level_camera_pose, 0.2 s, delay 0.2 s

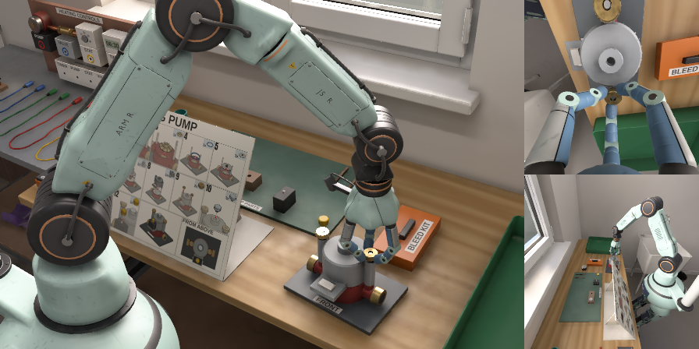R 140 801 833, -1 100 0, 96 0 29, 19, tips 0 -16 147, 18 5 147, -16 9 145. Base. Camera 936, -4 59 80, 100 7 0
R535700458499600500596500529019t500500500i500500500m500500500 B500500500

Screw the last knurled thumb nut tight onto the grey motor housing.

R536700458500600500583500444004t500514493i475496488m514492492
